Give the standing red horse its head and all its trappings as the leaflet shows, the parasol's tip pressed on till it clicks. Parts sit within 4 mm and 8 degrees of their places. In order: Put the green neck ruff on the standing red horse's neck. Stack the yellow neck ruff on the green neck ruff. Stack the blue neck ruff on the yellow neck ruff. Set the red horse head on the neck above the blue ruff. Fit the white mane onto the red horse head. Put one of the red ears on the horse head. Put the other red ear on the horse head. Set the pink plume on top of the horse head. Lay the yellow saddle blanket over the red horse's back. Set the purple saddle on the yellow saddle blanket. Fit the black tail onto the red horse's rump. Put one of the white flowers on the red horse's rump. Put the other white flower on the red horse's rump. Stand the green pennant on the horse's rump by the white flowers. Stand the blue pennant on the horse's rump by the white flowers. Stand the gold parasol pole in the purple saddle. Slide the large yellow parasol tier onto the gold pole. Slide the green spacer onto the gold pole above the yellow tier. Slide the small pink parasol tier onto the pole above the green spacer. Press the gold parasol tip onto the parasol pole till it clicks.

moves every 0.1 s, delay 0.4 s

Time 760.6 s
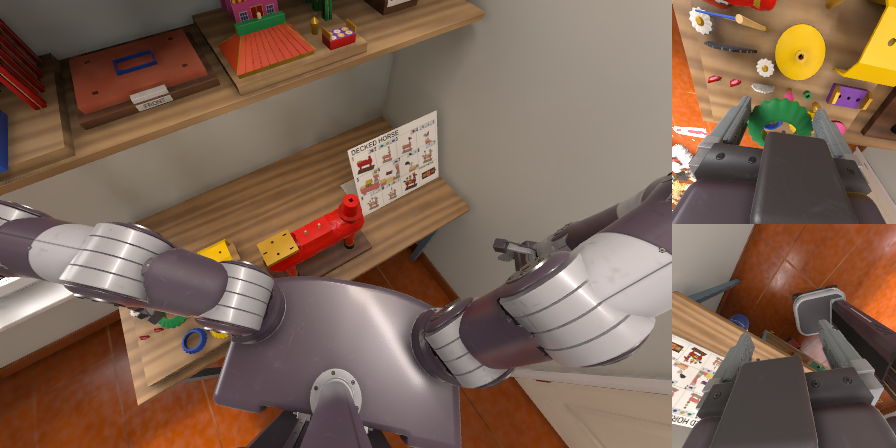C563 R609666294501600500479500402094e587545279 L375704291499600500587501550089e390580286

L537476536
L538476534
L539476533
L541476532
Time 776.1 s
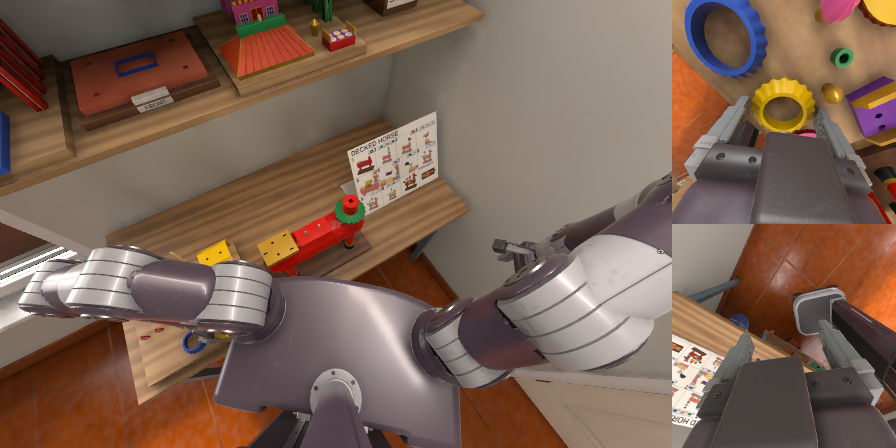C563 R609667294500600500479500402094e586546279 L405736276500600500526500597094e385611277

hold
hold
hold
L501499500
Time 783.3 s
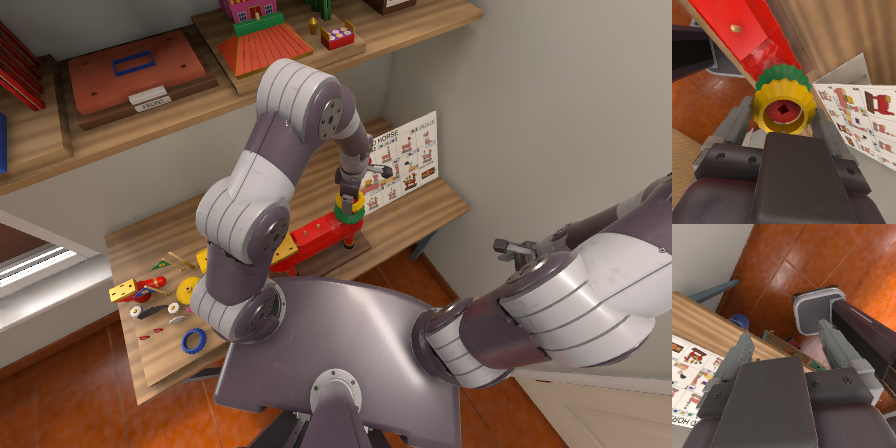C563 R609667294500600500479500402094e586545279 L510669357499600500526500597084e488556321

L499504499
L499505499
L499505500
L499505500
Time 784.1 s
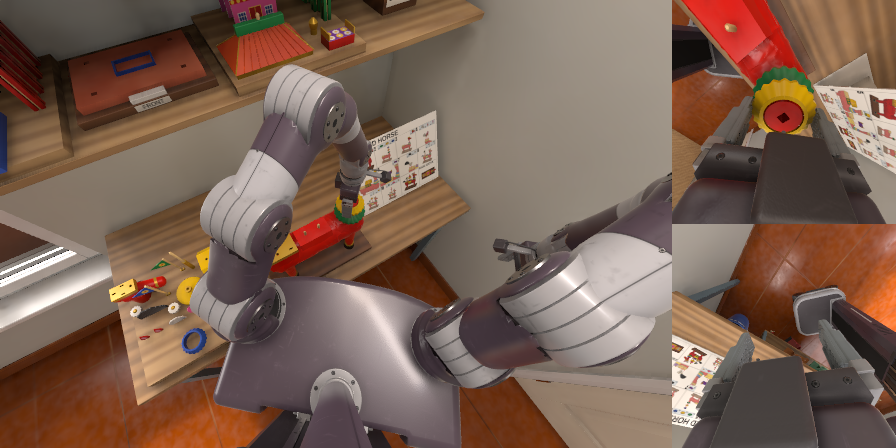C563 R609667294500600500479500402094e586545279 L510674357499600500526501597084e490559323

L499505500
L499505500
L498505500
L498504500
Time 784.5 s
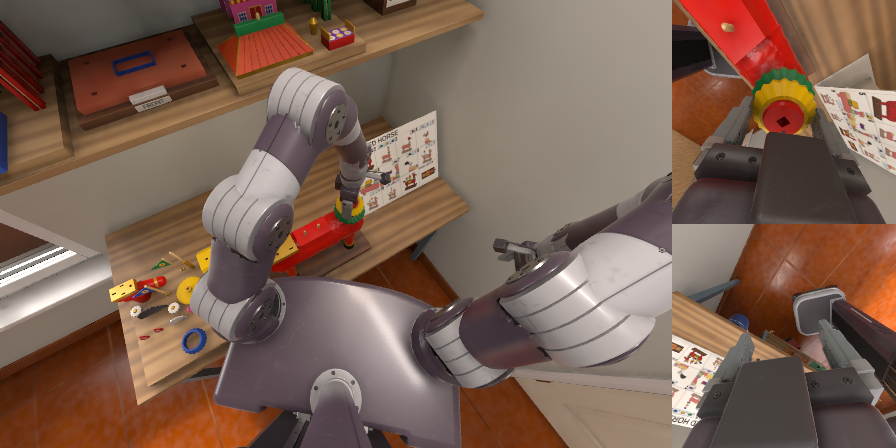C563 R609667294500600500479500402094e586545279 L510676357499600500526501597084e490561324

L499503499
hold
hold
hold
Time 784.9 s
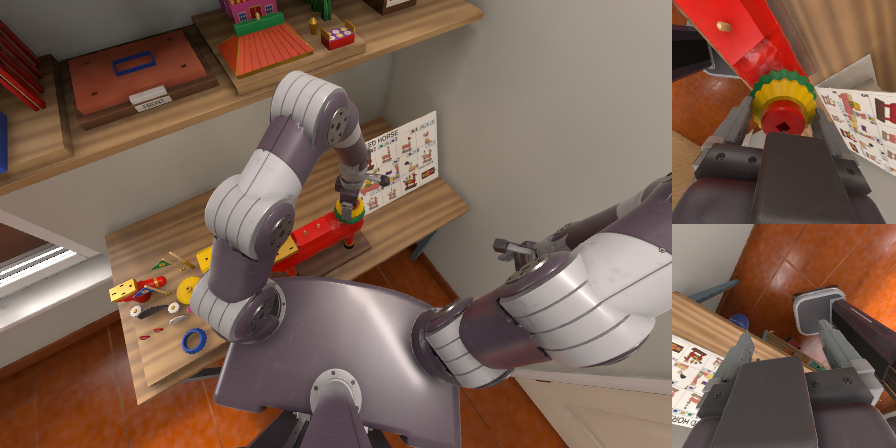C563 R609667294500600500479500402094e586545279 L510679357499600500526500597084e491563325

L499500500500500500510
hold
L498500499
hold
hold
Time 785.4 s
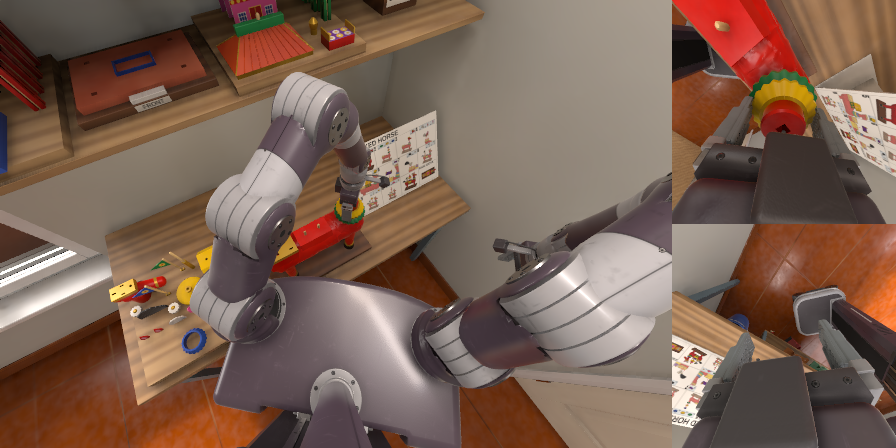C563 R609667294500600500479500402094e586545279 L510679357499600500526501597084e491563325

L499499499
hold
hold
L499491499
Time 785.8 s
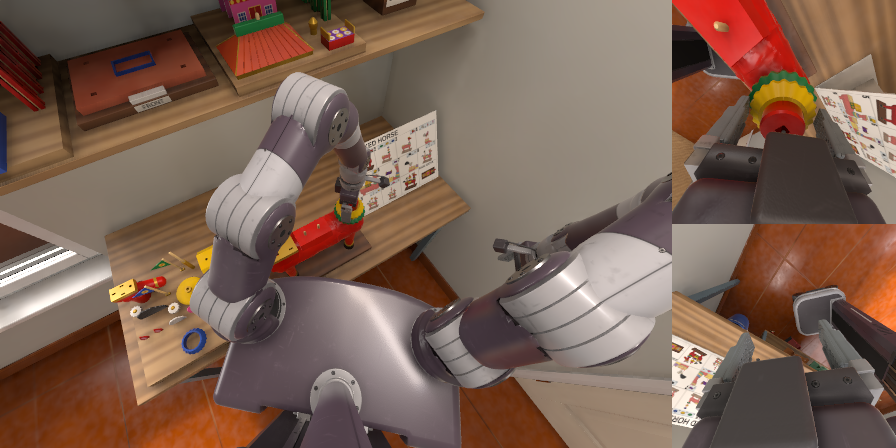C563 R609667294500600500479500402094e586545279 L510680357499600500526501597094e491563325

L498482499
L494470498
L488463497500500500495
L475468495
L462478493
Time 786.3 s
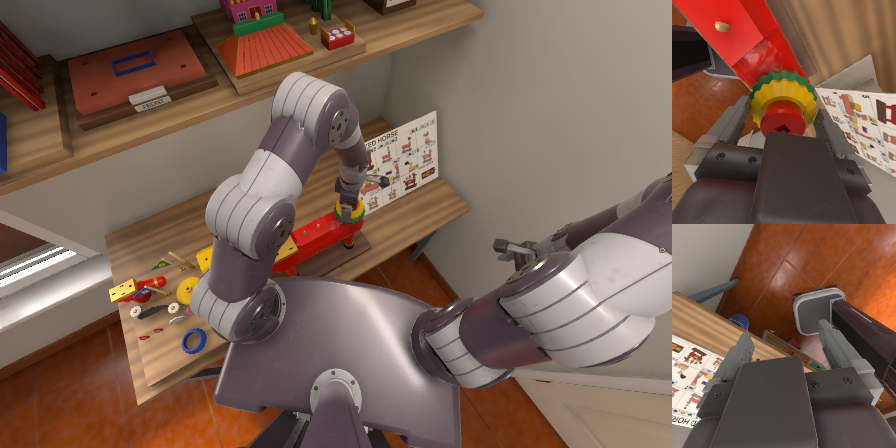C563 R609667294500600500479500402094e586545279 L510678357499600500526501597094e491562325

L451490491
L447500489
L446507488
L445509488
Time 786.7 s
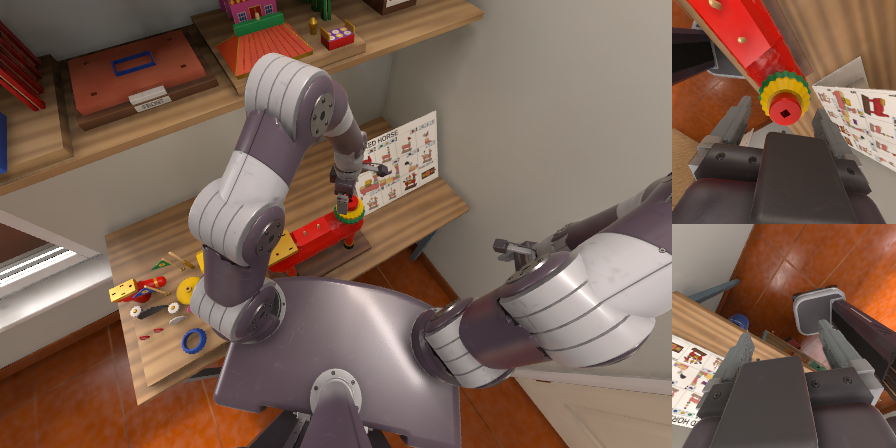C563 R609667294500600500479500402094e586545279 L505665356499600500526500597089e484553319

L445510487
L445511487
L446511486
L446511485
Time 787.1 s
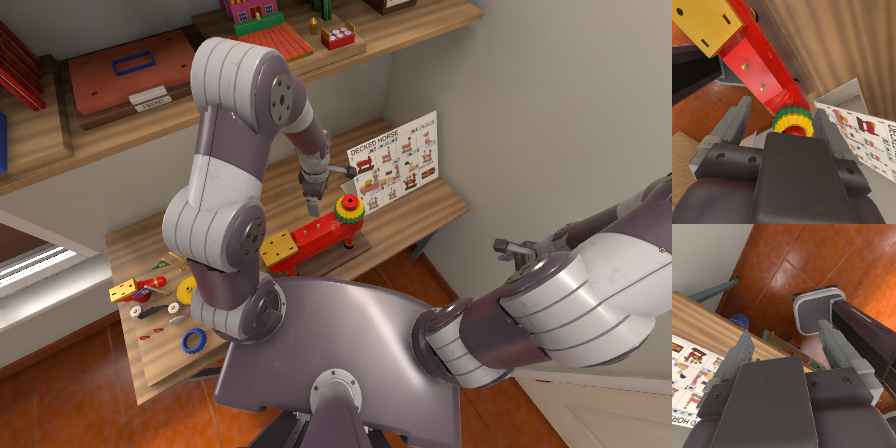C563 R609667294500600500479500402094e586545279 L484664352500600500526500597089e473548317

L446511483
L447511481
L448512479
L449514477
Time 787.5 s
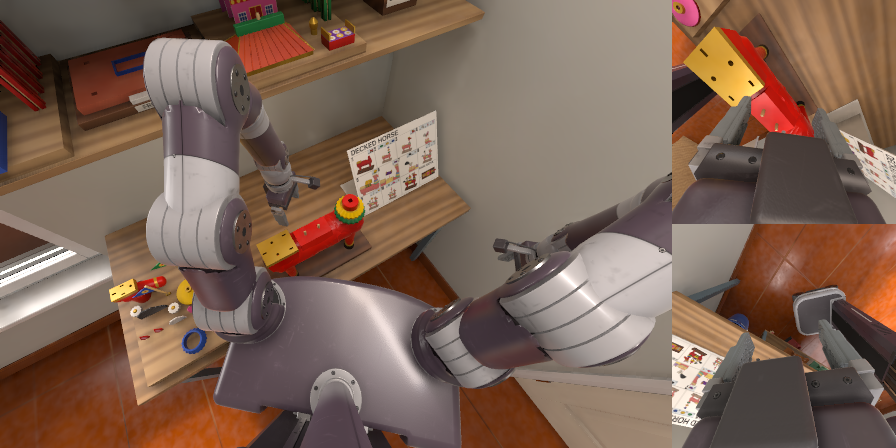C563 R609667294500600500479500402094e586545279 L462669347500600500526500597089e460548318

L451517475
L453519474
Re499500500 L455521471e458516497
L457522469e457519493
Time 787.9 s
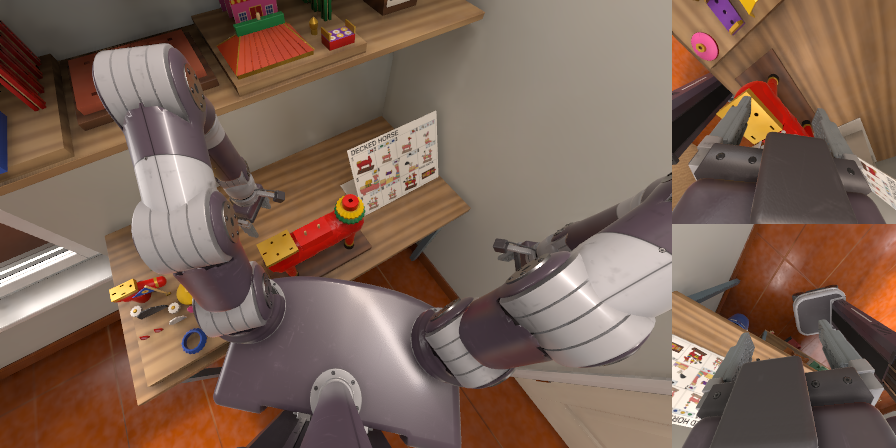C563 R609667294500600500479500402094e586545279 L440674340501600500526500597089e446550318

L459523466e458520487
Re500501499 L461522464e462521479
Re501500500 L464521462e468521472
L466521461
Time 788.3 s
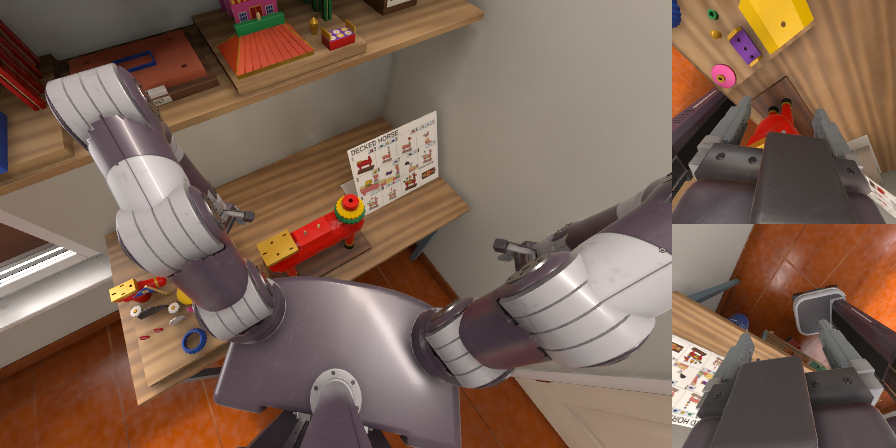C563 R609667294500600500479500402094e586545279 L423681331501600500526500597089e429556317

L469521459500499501500
L470520457
L473520455
L476520455
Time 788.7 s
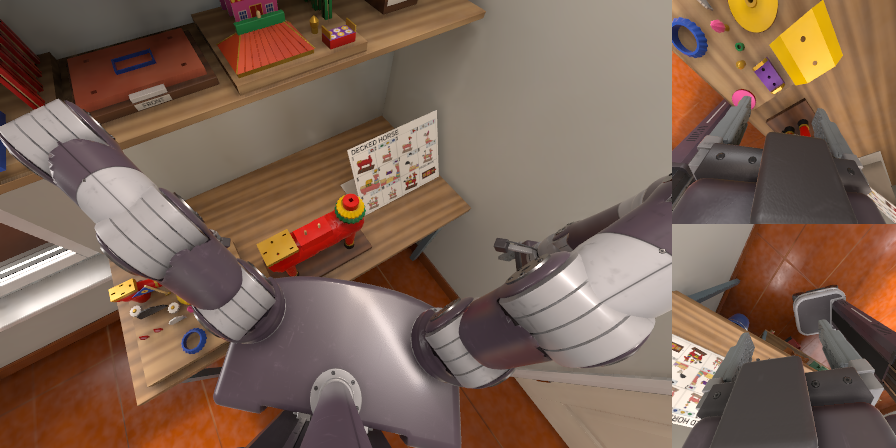C563 R609666294500600500479500402094e586544279 L406691315501600500526500597089e412564310

L478522453
L481523452
L483523452
L485525453
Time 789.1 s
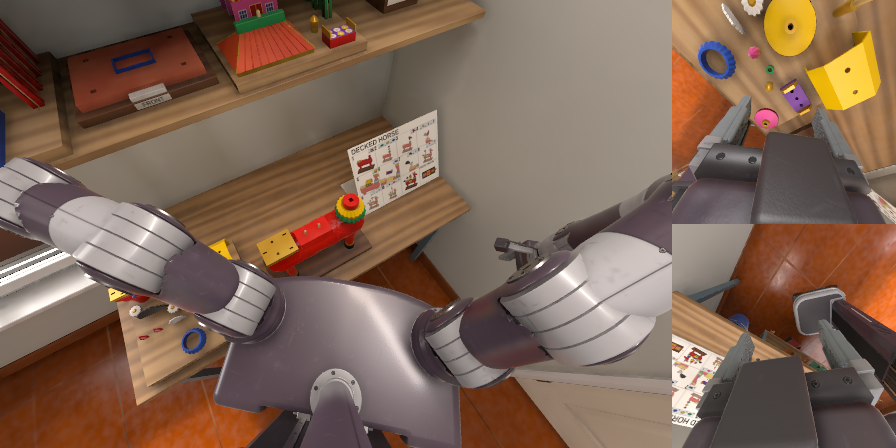C563 R609665294500600500479500402094e586544279 L394700297501600500525500597089e401573295

L488529457
L491531464
L494527477
L497520490
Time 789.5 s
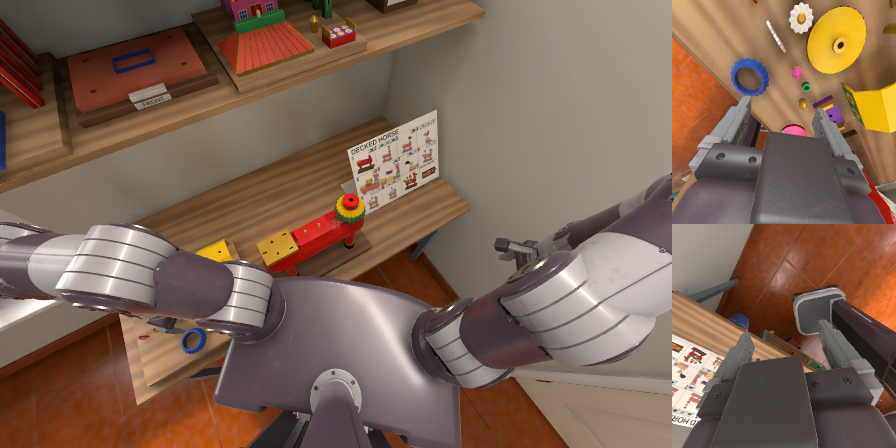C563 R609665294500600500479500402094e586544279 L387711278500600501525499597089e394584277

L498511497
hold
hold
hold
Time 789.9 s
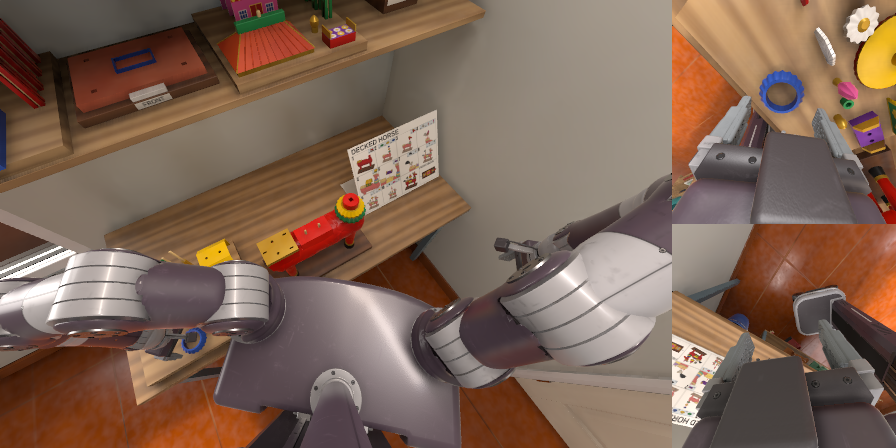C563 R609665295500600500479500402094e586544279 L383723264500600501525499597089e390596265

hold
hold
L501500501
hold
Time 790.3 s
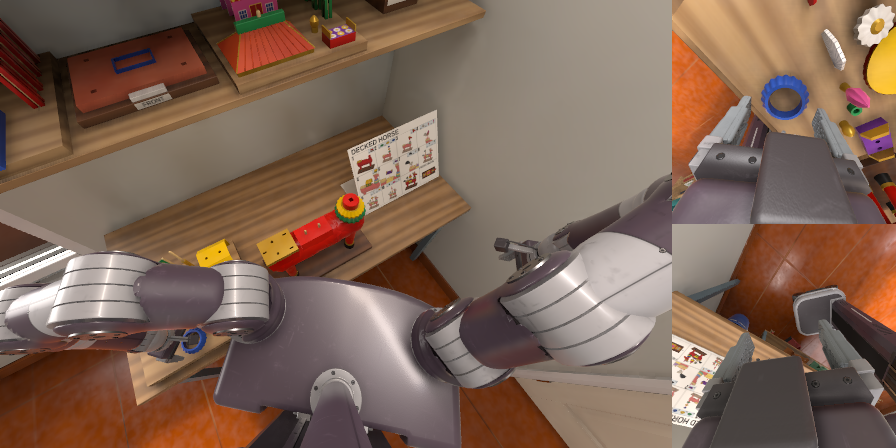C563 R609665294500600500479500402094e586544279 L383726263500600500525500597089e391599264

hold
hold
hold
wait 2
L501505501
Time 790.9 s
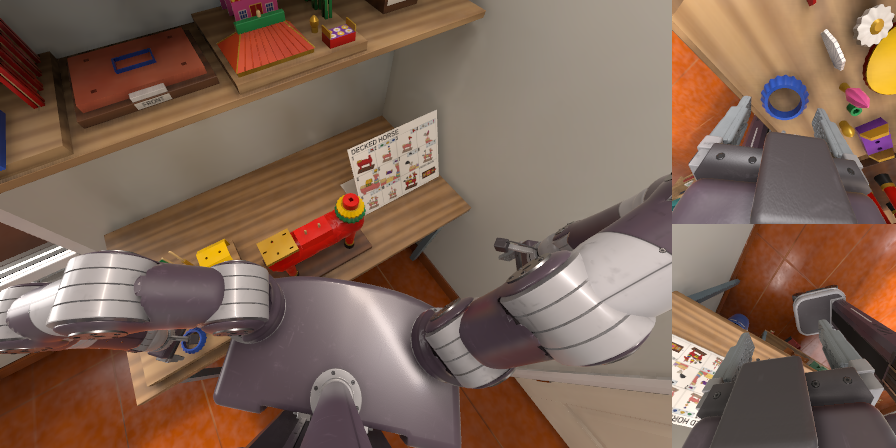C563 R609665295500600500479500402094e586544279 L383726263500600500525500597089e391599264

L502511501
L502516501500501500500
L501518500
L500516500
L500510500
L500504501
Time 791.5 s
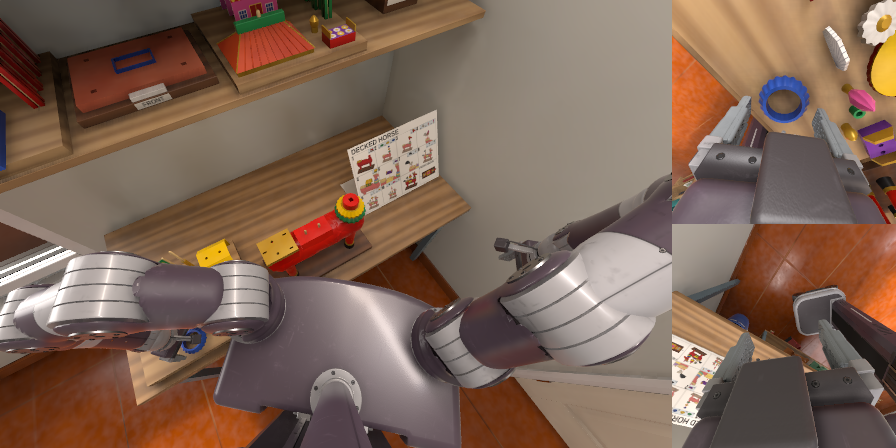C563 R609665295500600500479500402094e586544279 L383729263500600500525500597089e391602264

hold
L500499500
hold
L500500500500500500482
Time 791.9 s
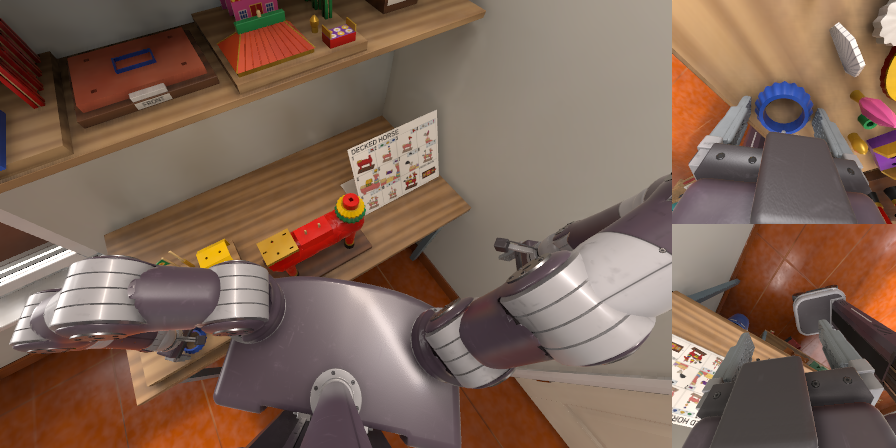C563 R609665295500600500479500402094e586544279 L384736263500600500526500597089e392609264

hold
L501499500
hold
L500499500500500500495
L500497500
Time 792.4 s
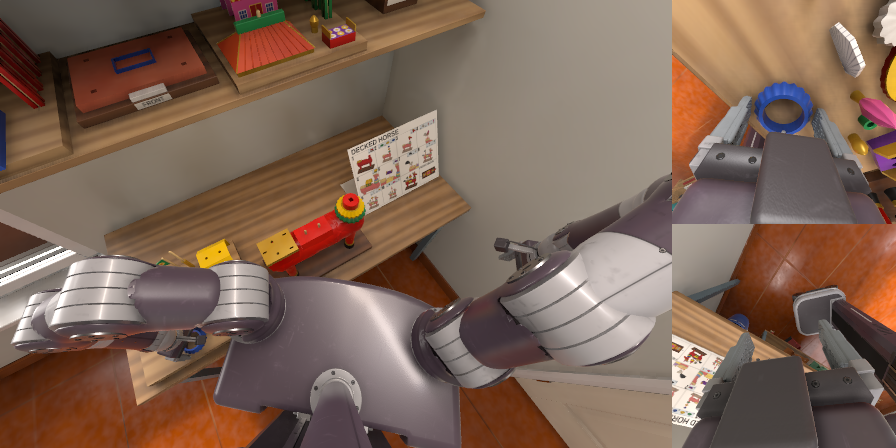C563 R609665295500600500479500402094e586544279 L383736263500600500526500597076e391609265

L501494500
L501492500
L500492500
hold
hold
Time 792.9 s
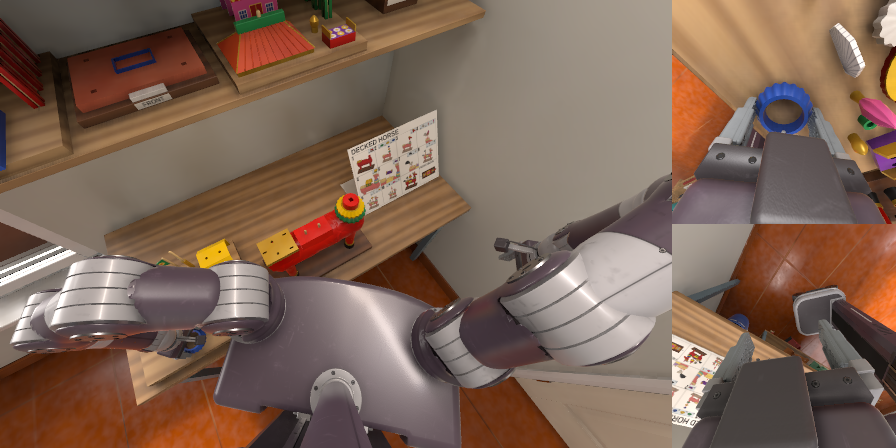C563 R609665295500600500479500402094e586544279 L383735263500600500526500597075e391608264

hold
hold
L501491502
L502480504
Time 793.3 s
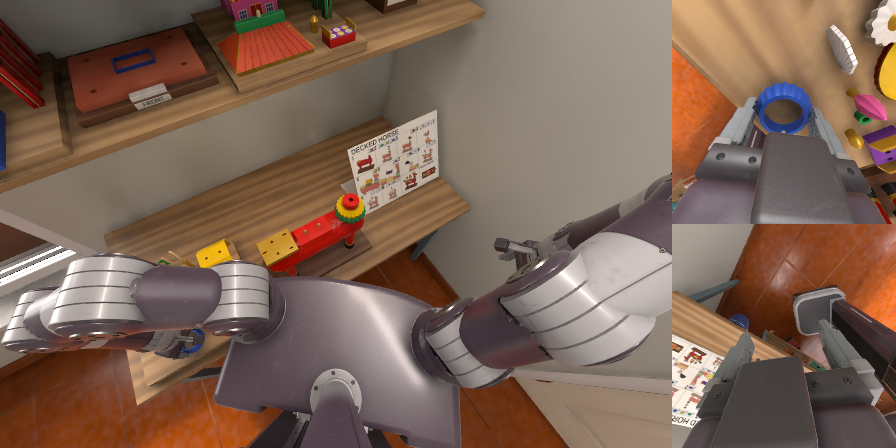C563 R609665295500600500479500402094e586544279 L383733263500600500526500597075e391606264

L503468512
L505460522
L508458531
L511460538
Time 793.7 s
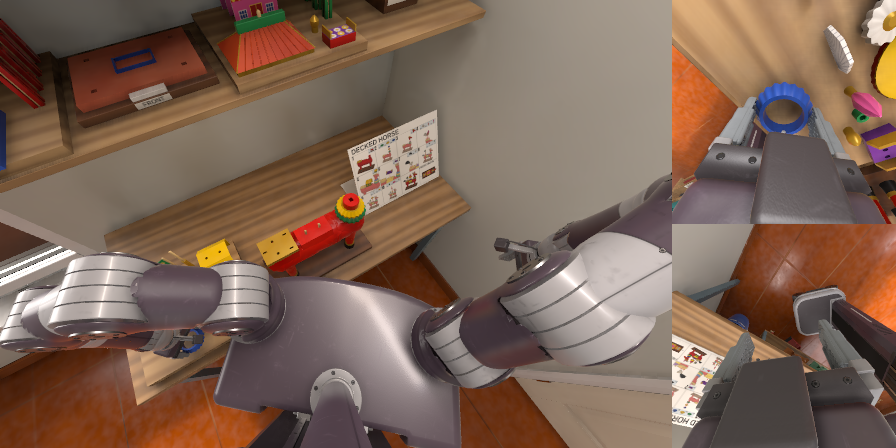C563 R609665295500600500479500402094e586544279 L383730264500600500526500597075e392605265

L514466544
L516471547
L518473548
L521474548
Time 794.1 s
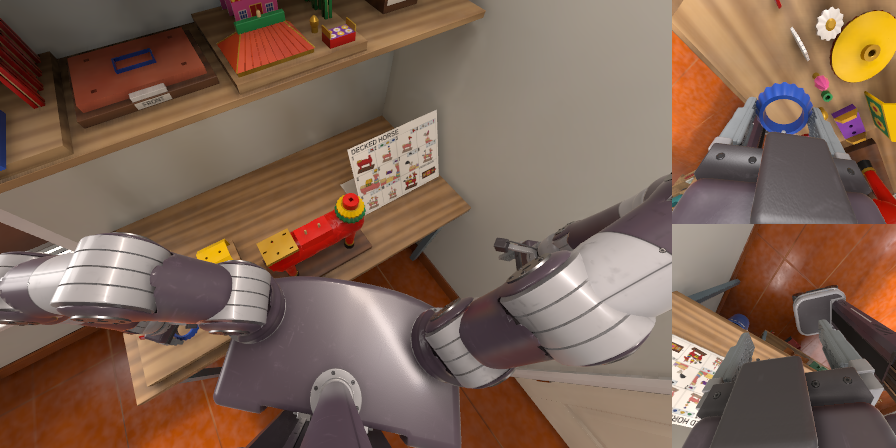C563 R609665295500600500479500402094e586544279 L385714274500600500526500597075e394589272

L524475547
Re499500500 L527476545e513475540
Re498500500 L530475543e515474539
L533475541e527476532
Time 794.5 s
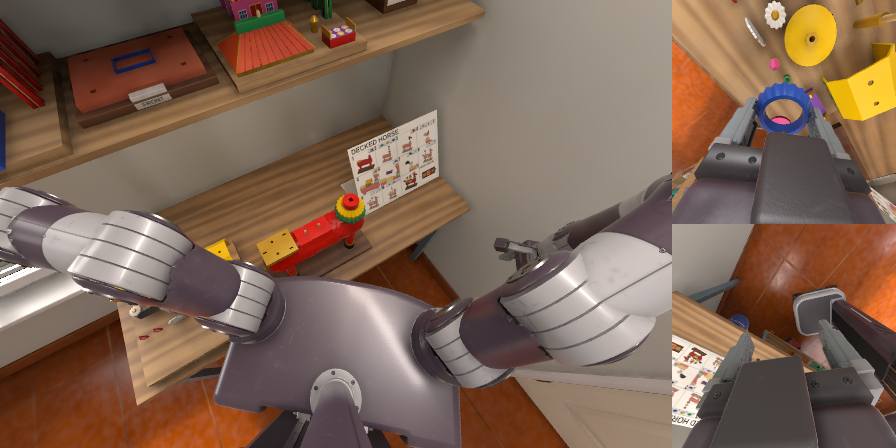C563 R609665294500600500479500402094e586544279 L391700293500600499526501597075e401576288

L535476538e535478524
L538475537e539478519
Re500499500 L540474535501500499500e538479516
L542475533
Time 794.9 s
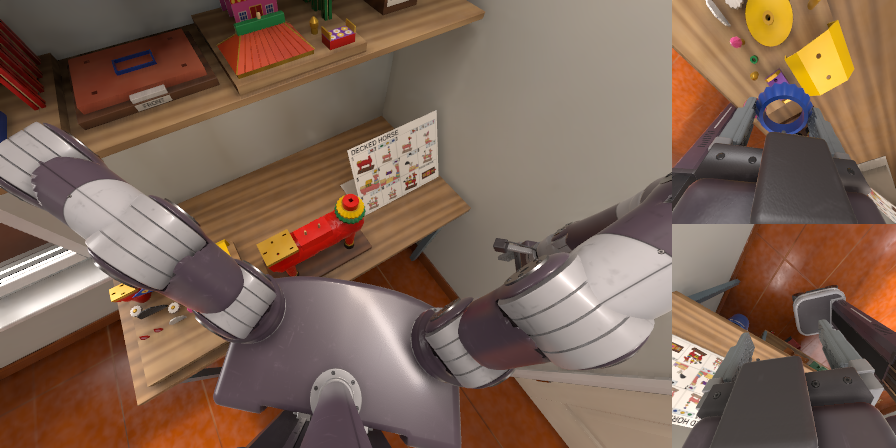C563 R609666294500600500479500402094e586545279 L402690312500600500526500597075e410565304

L544478530
L546480528
L549483526
L552487523
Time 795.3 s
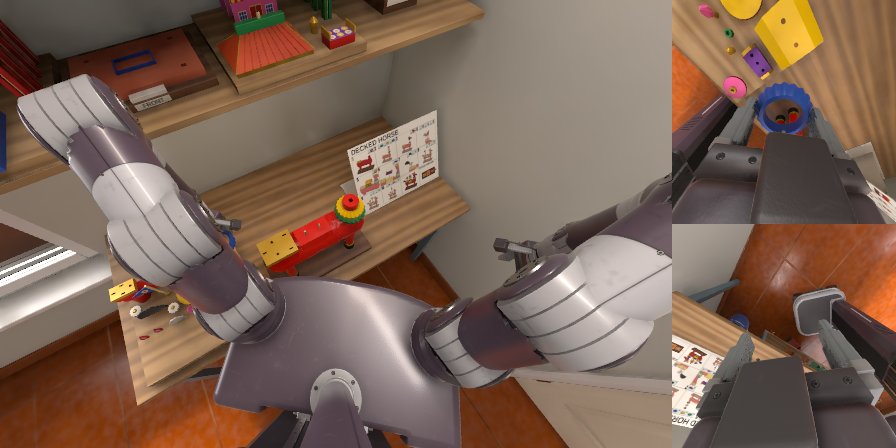C563 R609666294501600500479500402094e585545278 L417679327499600500526501597075e426555312

L554489521
L554489520
L554488518501500498500
L555488515
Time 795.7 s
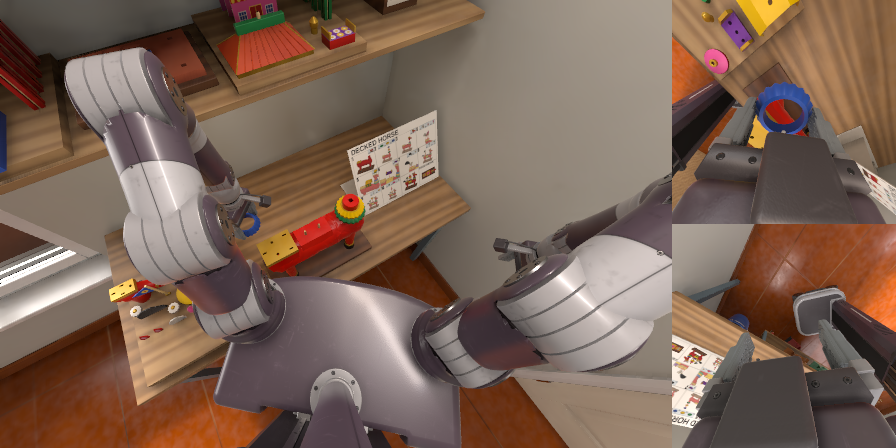C563 R609666294500600500479500402094e585545278 L437671338498600500526501597075e443549315

L555489513500500498500
L556489512
L556490512
L556490512
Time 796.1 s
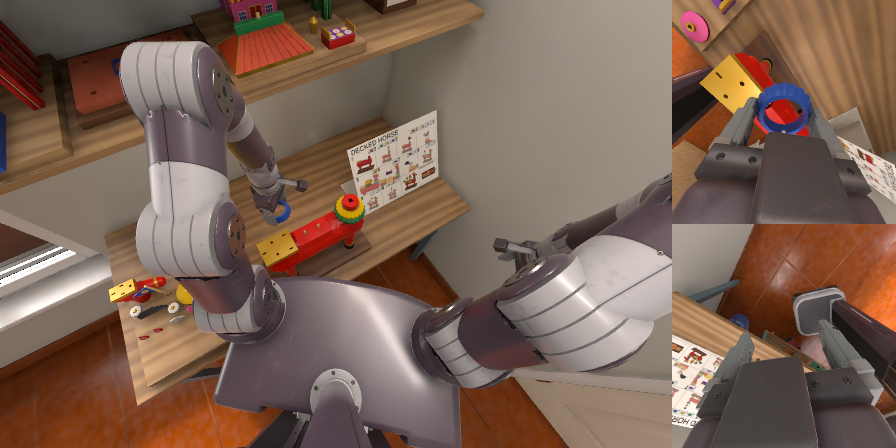C563 R609666294500600500479500402094e585545278 L456667346498600500526500597075e458547316

L556491511
L555493510
L551498508
L545504507
